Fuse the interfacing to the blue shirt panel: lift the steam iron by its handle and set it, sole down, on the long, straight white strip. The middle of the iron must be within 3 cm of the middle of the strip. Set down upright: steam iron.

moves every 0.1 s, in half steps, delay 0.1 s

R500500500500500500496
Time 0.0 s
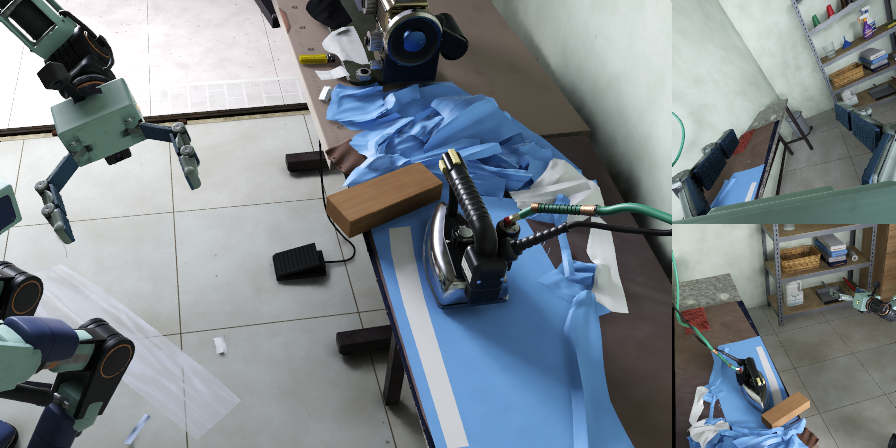C543 R450645406540510409410526464138e358579483

R518506502504496500500
R545514507512492499491
R570522512520488496500
R587528518524484495494
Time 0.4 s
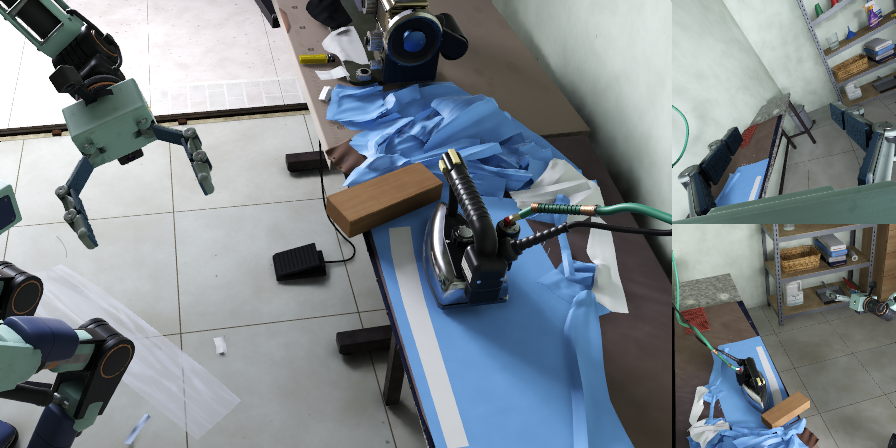C543 R458648407545517412413530461128e361580483

R597532523526482495500
R598532527528480497493
R594530534530480497500
R595530536532482496493
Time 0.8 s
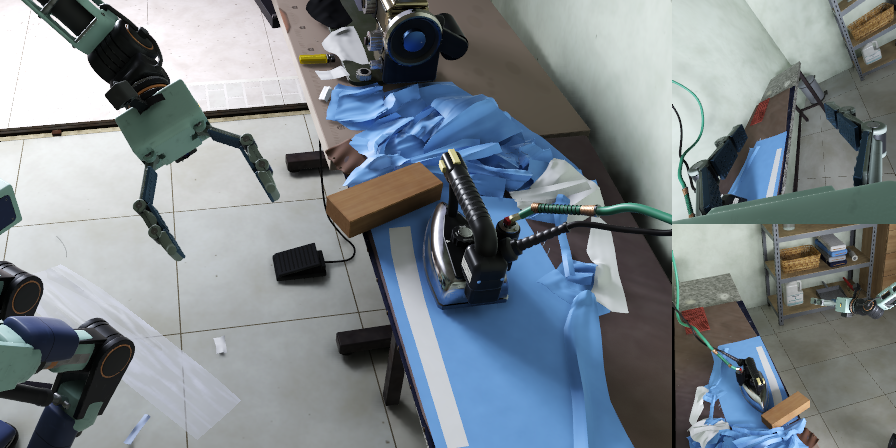C543 R479655413556532424419541458116e370581483

R593530540532482496500
R592530544532482496493
R590528548532482498500
R588528552532482498493
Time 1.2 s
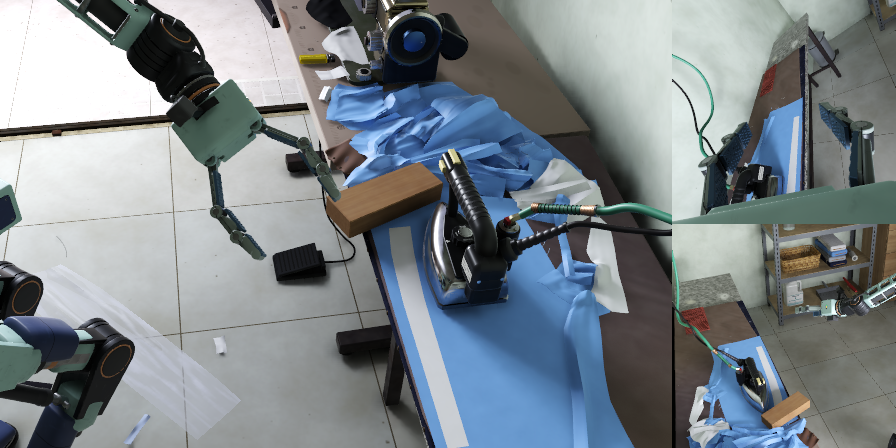C543 R499662422565548440425552460104e380584482

R584526553532482498500
R581524555532482500493
R579522559534484500500
R575522562534484500493
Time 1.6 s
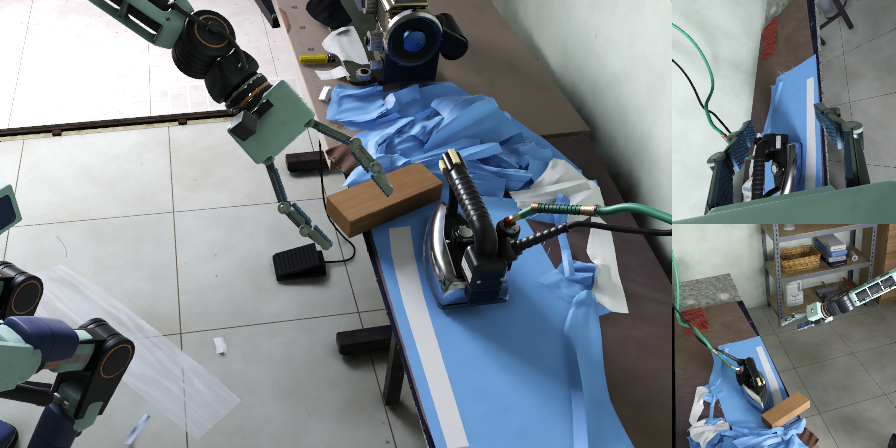C543 R517667434570560461429561465091e389589477

R571522562532484502500
R567520563533484504493
R562518563535486504500e537546421
R558516564535486504494
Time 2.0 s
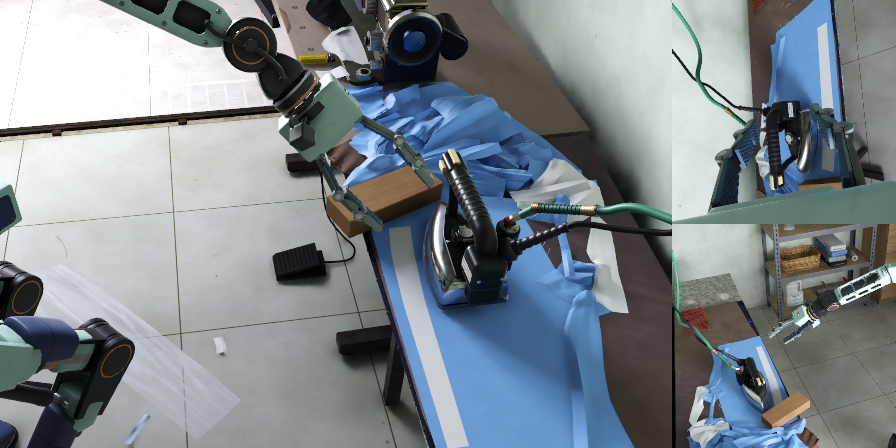C543 R530671446571568481430566472079e396595466

R554514564535486504500
R550512565533486504496
R543510556529488505500
R531508543523492503500
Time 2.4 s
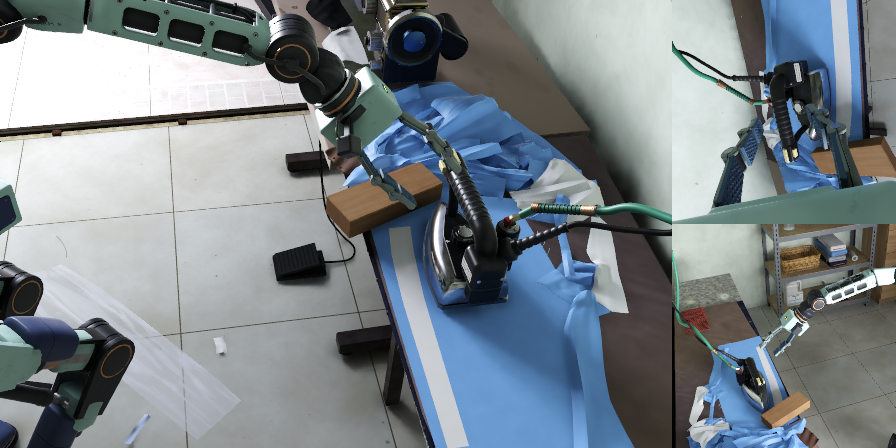C543 R542674461568573507429568483069e408609452

R517504526514496502500
R505502511
hold
R500502500
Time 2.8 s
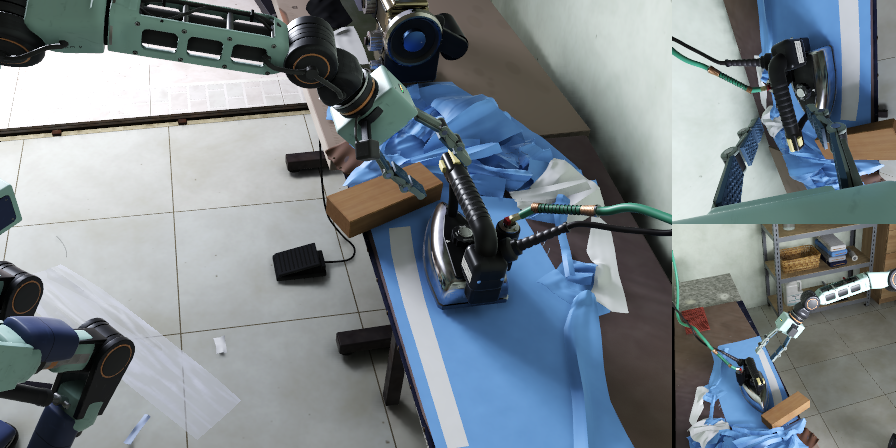C543 R544675465567573513428568486069e410613451

hold
R510510497
R526524495
R540540494
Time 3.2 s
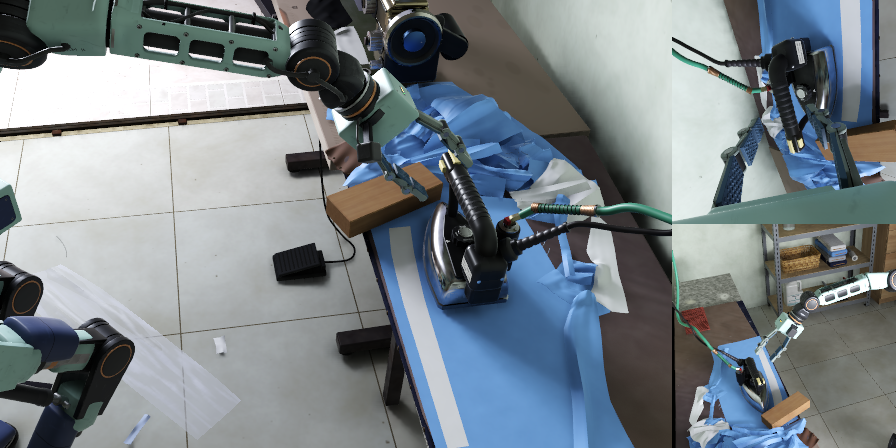C543 R547677464567573513428568486069e413616451

R548548495
R548548497
R545548503
R539540506
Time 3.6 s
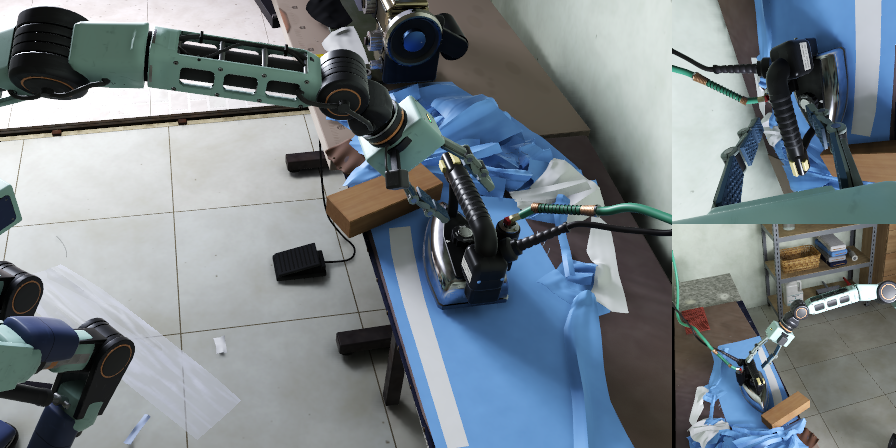C543 R557688464566574513428568486069e423629454

R531532507
R518520502
hold
hold
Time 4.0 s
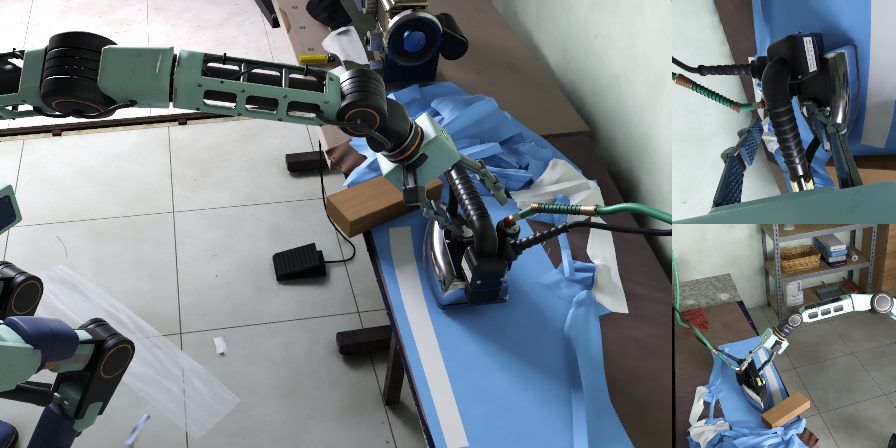C543 R561693465567573513428568486069e427635456

R500500502500502500460
R500500502500502500460
R500500502500500500460
R500500498500500500460
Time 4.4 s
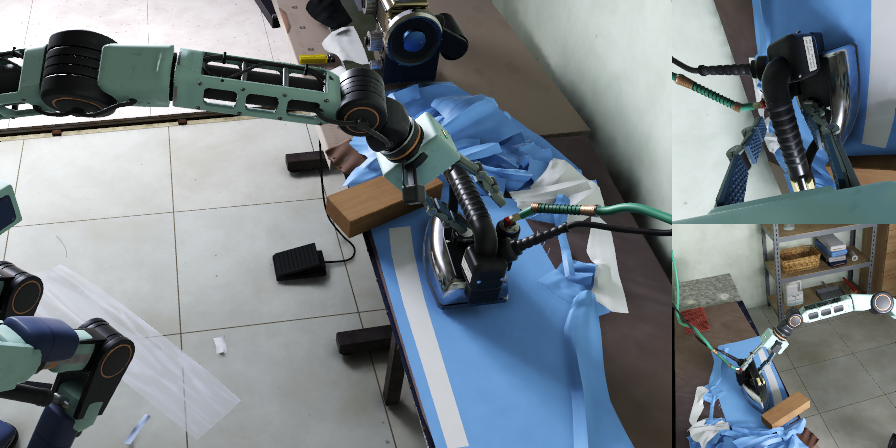C543 R561692465567573512428568486047e427635456

R500500500500500500460
R500498500500500500467
hold
hold
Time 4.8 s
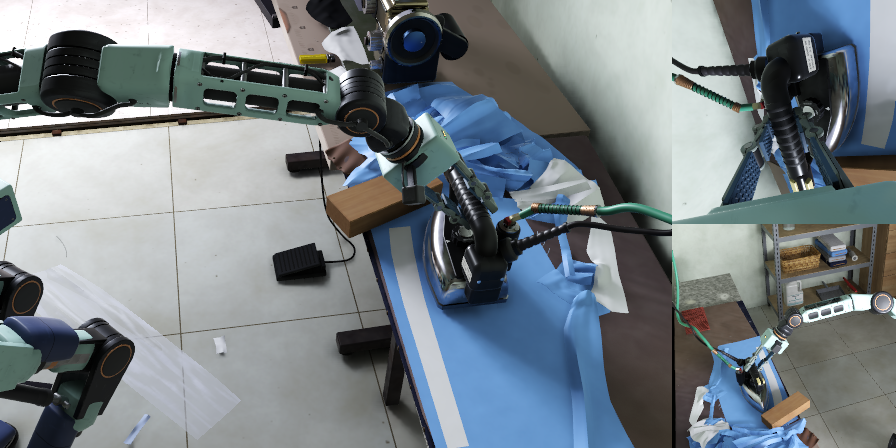C543 R561693465567573513428568487031e427635456

hold
R500492500
R500484500
R500468500
R500452500
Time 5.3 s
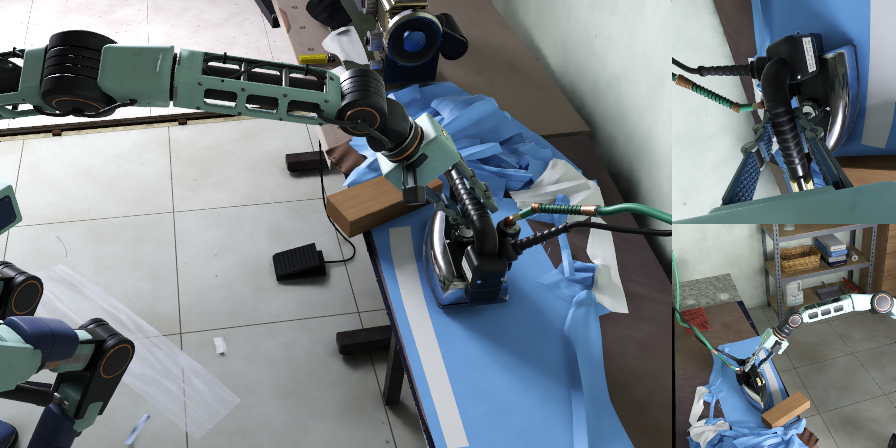C543 R561693465566574513427567486031e427635457

R498440498
R497438492499500492500
R491444489
hold
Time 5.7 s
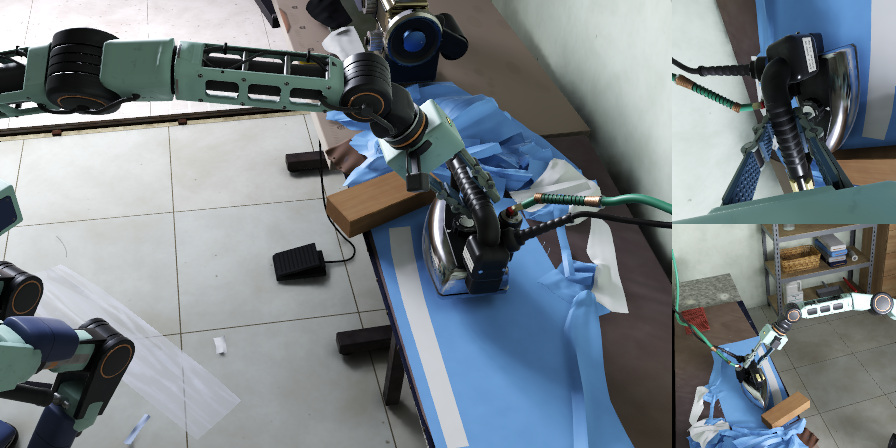C543 R561686464566574513427567487031e426633457

hold
R498484502
hold
hold
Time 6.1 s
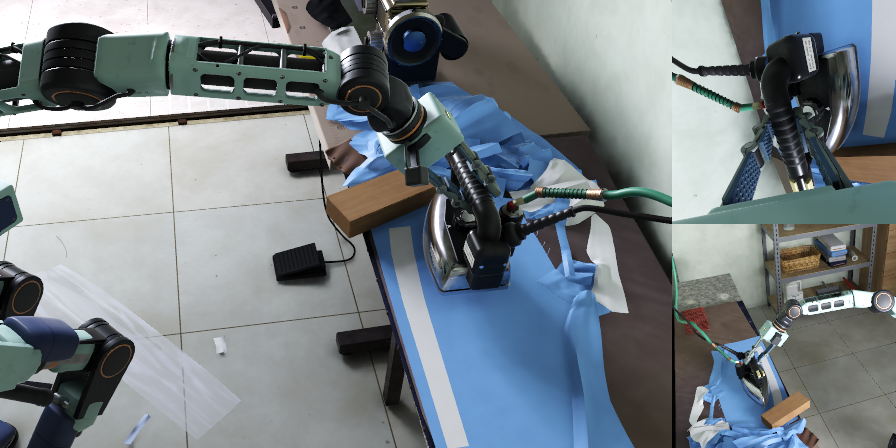C543 R561684464566574513427567487031e426633457

R496482498497500494500
hold
hold
hold
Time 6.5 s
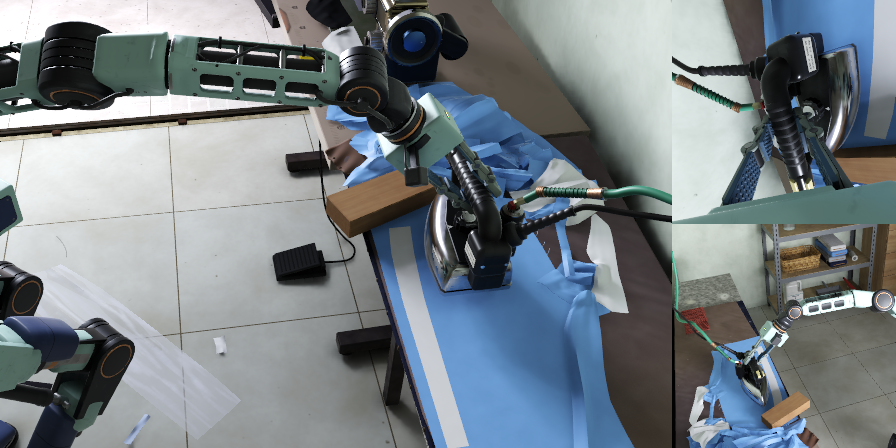C543 R561684464566574513428568486031e426632457

hold
hold
hold
R488480483
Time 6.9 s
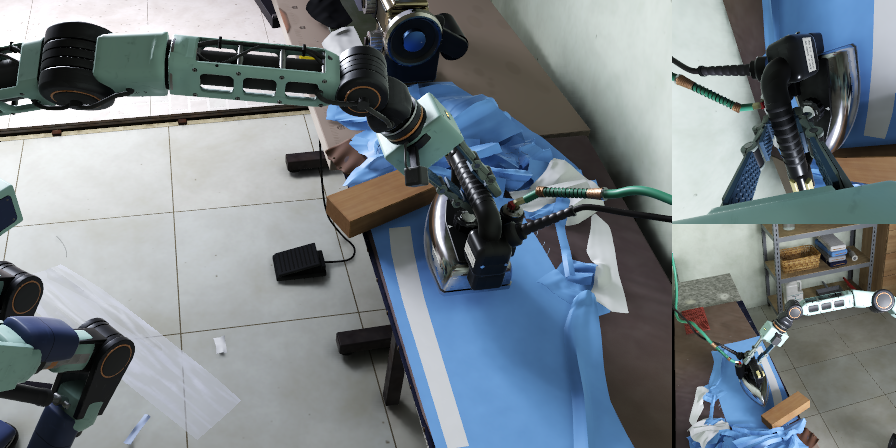C543 R561684464566574513428568486031e426632457

R478480468
R468478449
R461478440
R456478431
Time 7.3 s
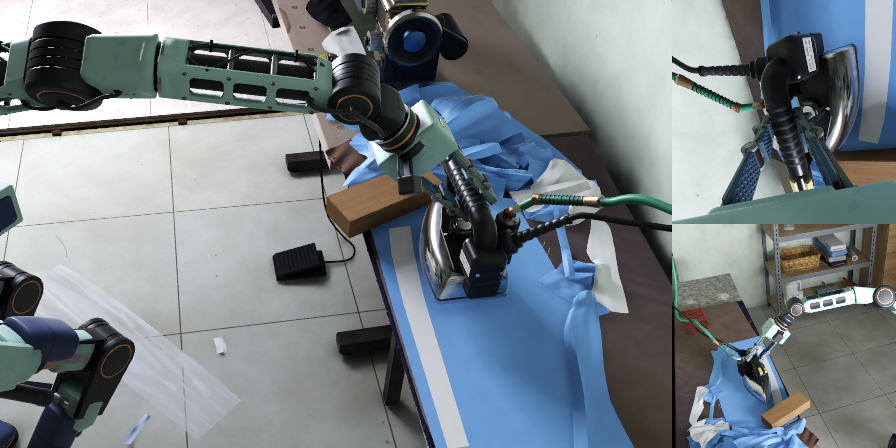C543 R557684457567573513428568486031e421628450

R451478423
R451480421
R453482427
R461494438
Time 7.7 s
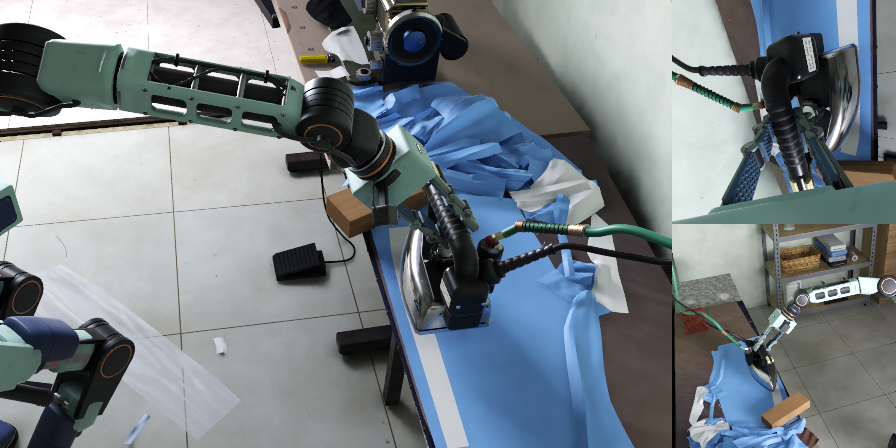C543 R547683440566573513428568486031e412624439

R471506455
R483518476
R489520491e496512482
R492514499e496508484
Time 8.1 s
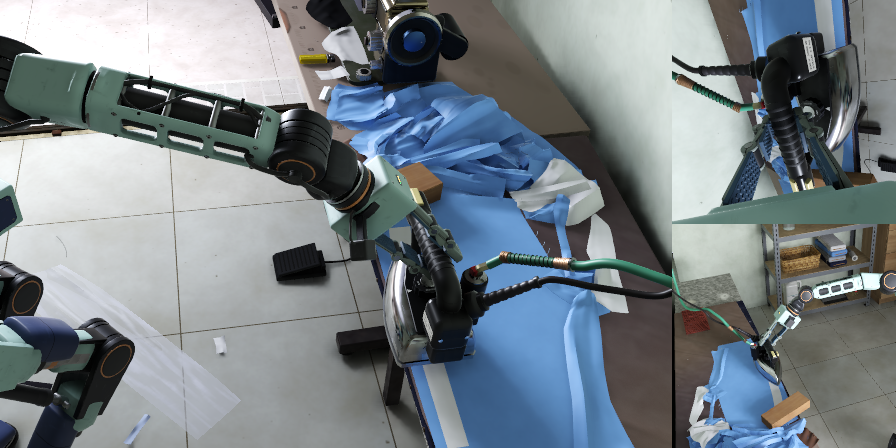C543 R543687432567574513428568486031e409625435

R488506499e495498489
R486498498e493490491
R482500498e491490493
R484504498e495492494
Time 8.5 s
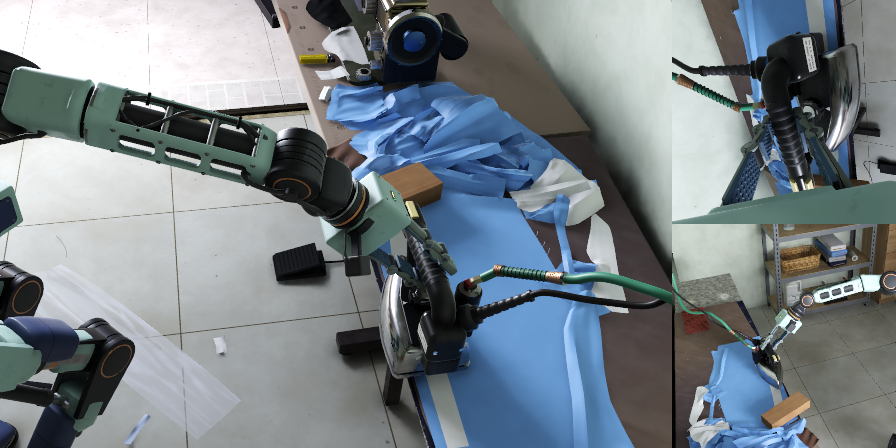C543 R542692432567573513429569486031e408626432

R486510498e500496496
R488512499e504498498
R490512499e506502503
Re508502503
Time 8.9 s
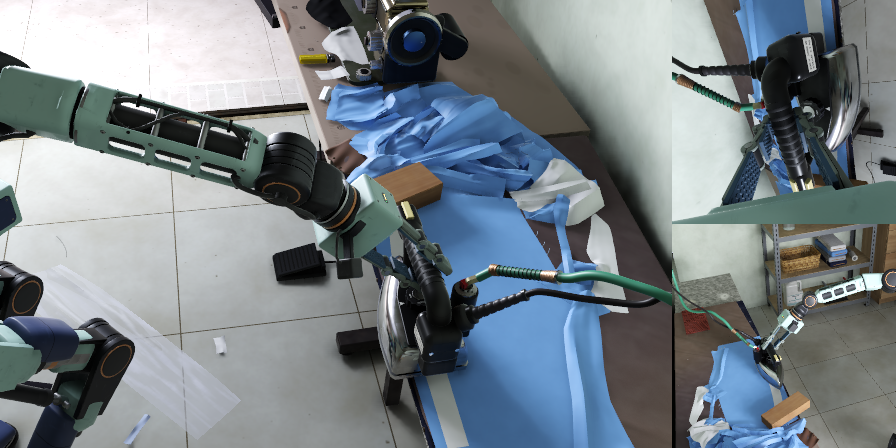C543 R540693432569571513430570486031e406625431

hold
R496520498499500506538
R496518498
R498510502
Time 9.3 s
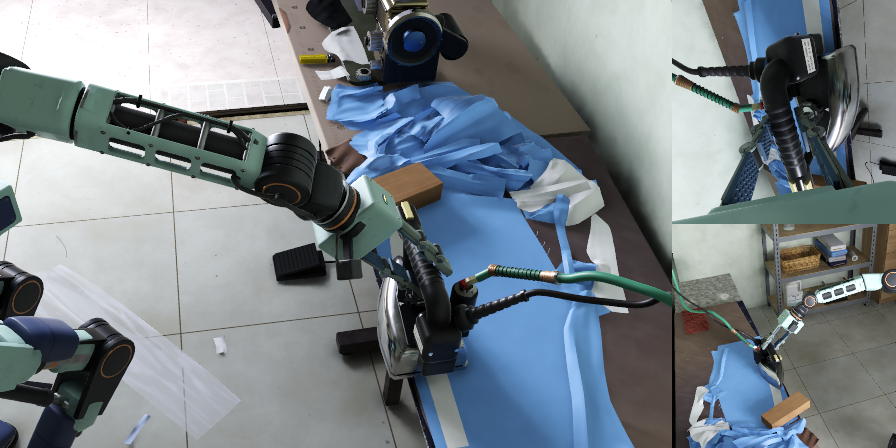C543 R540694431568573513429569486045e407626431

R498498502
R500496502
R500496500
R498494500
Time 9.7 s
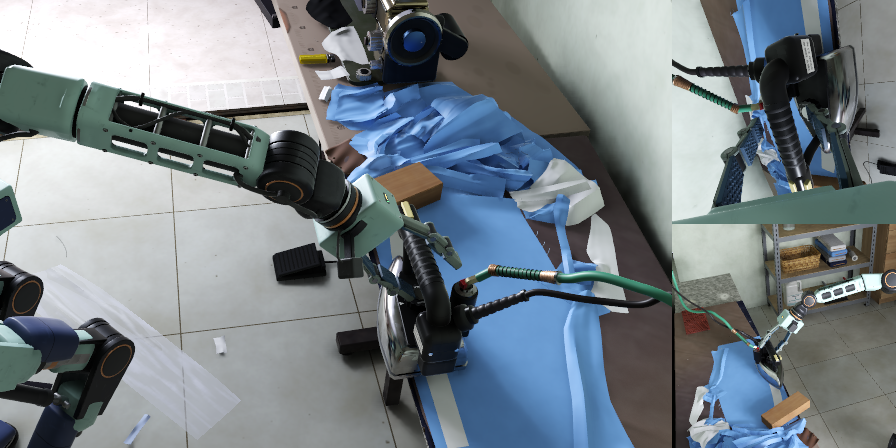C543 R540693431567573513428568486070e407626432

R488484497
R475472497
R463456494
R455442491
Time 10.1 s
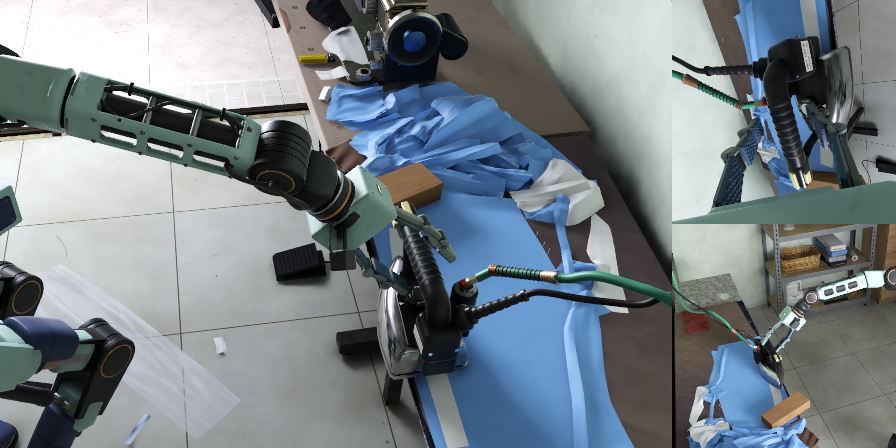C543 R535687431567573512428568486070e402620431

R459428493
R469420495
R484428498
R492444497
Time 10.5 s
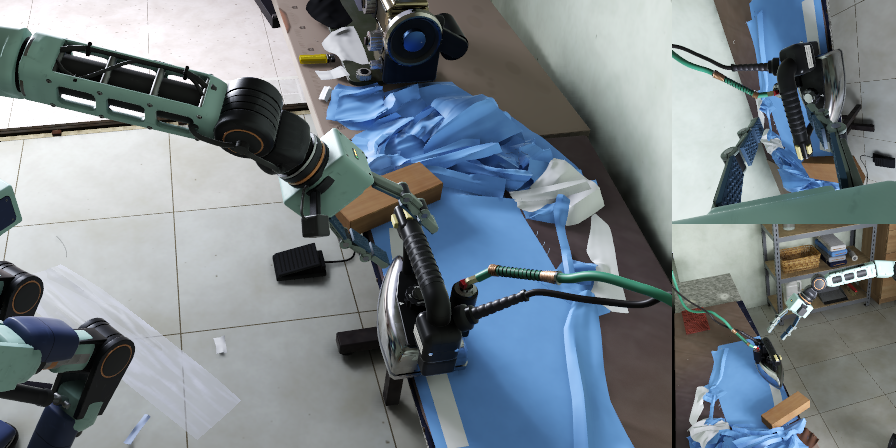C543 R528671429567573512428568486070e395612433

R496470500
hold
hold
hold
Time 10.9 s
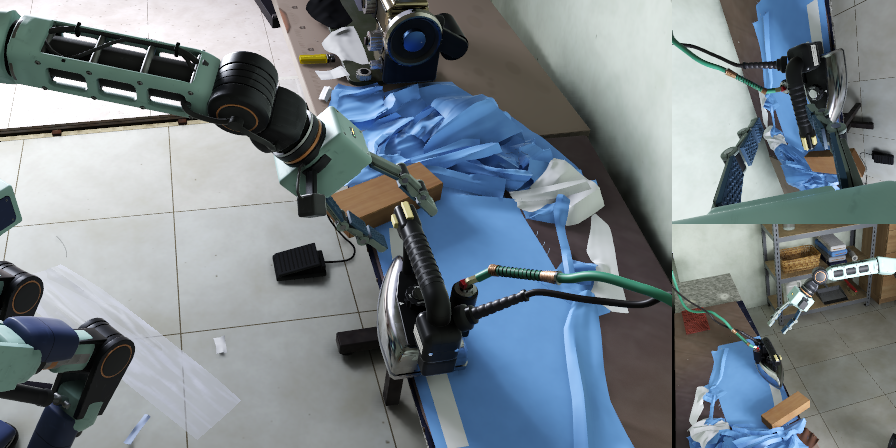C543 R528667429567573513428568486070e394611433

hold
hold
hold
hold
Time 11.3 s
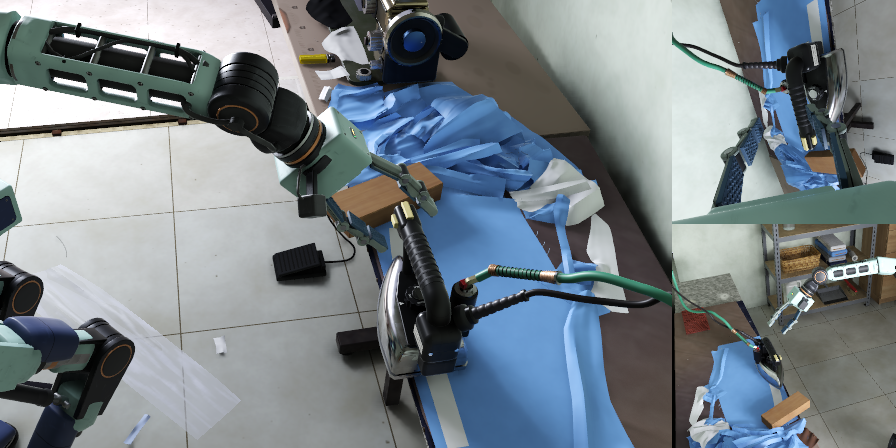C543 R528667429567573513428568486070e394611433

hold
hold
hold
hold
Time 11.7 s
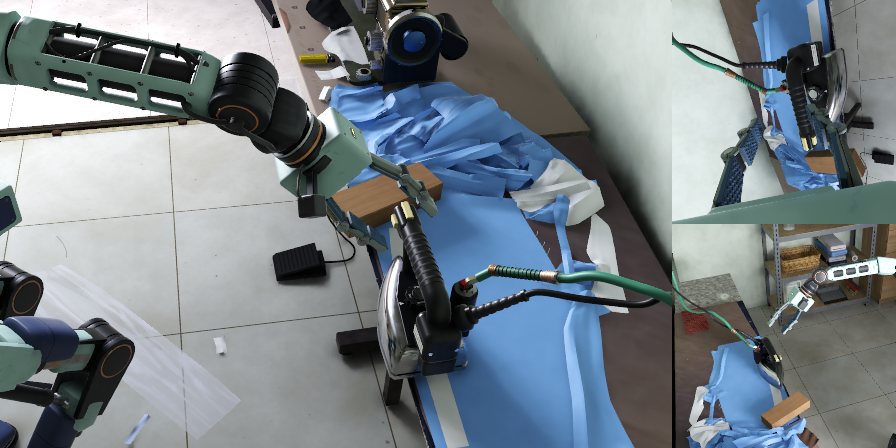C543 R528667429567573513428568486070e394611433

done
